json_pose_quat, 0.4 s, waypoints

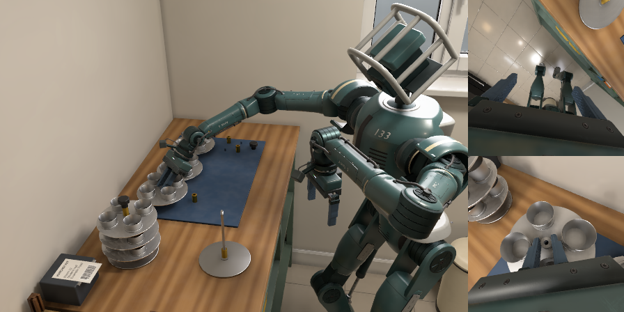R 688 -371 73, 65 17 -74, 27 -96 1, 22. L 329 126 235, 0 0 -100, 0 -100 0, 110. Base. Camera 839 1053 1021, -24 -83 -51, -95 30 -4
{"right": {"position": [0.688, -0.371, 0.073], "rotation": [0.043, -0.925, -0.127, -0.356], "gripper": 0.022}, "left": {"position": [0.329, 0.126, 0.235], "rotation": [0.000, 1.000, 0.000, -0.001], "gripper": 0.110}, "base": [0.000, 0.000, 0.000]}

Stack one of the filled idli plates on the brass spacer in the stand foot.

{"right": {"position": [0.677, -0.334, 0.158], "rotation": [0.043, -0.924, -0.127, -0.357], "gripper": 0.000}}
